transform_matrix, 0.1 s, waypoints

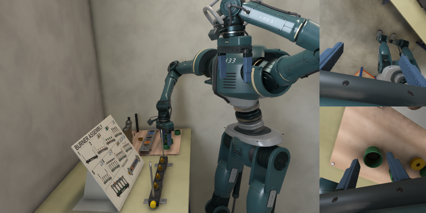R 259 -361 38, 0 0 -100, 18 -98 0, 54. L 289 308 475, 1 0 -100, 0 -100 0, 110. Base. Camera 842 1045 615, -36 -90 -24, -92 39 -8
right matrix: 0.983 0.184 -0.002 0.259 0.184 -0.983 -0.003 -0.361 -0.002 0.002 -1.000 0.038; gripper: 0.054
left matrix: 1.000 0.002 0.005 0.289 0.002 -1.000 0.003 0.308 0.005 -0.003 -1.000 0.475; gripper: 0.110
base: 0.000 0.000 0.000

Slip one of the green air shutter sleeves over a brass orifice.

right matrix: 0.984 0.179 -0.002 0.259 0.179 -0.984 -0.007 -0.361 -0.003 0.006 -1.000 0.023
left matrix: 1.000 0.002 0.000 0.290 0.002 -1.000 -0.001 0.308 0.000 0.001 -1.000 0.475
